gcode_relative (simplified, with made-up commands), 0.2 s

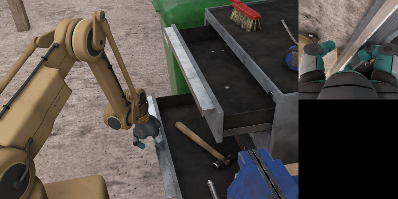R 509 -335 84, 0 -23 -97, 0 -97 23, 58, tips 0 -44 120, 31 18 95, -33 19 96. Camera -410 -277 912, 82 -6 -57, -13 -99 -9

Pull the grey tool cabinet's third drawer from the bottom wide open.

G91 G1 X0.2 Y37.0 Z1.0 A3.2 B-0.1 C-0.1 S55.6
